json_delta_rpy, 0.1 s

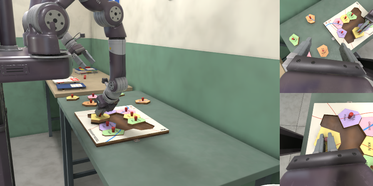R 288 25 61, -15 67 -73, 97 24 1, 13. L 319 319 252, 55 -40 -73, -69 -71 -13, 94. Base. Camera -36 -1005 431, 45 86 -25, 89 -46 2

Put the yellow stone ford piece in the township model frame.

{"right": {"position": {"x": 0.1, "y": 0.1, "z": -2.6}, "grip": 0.00}}
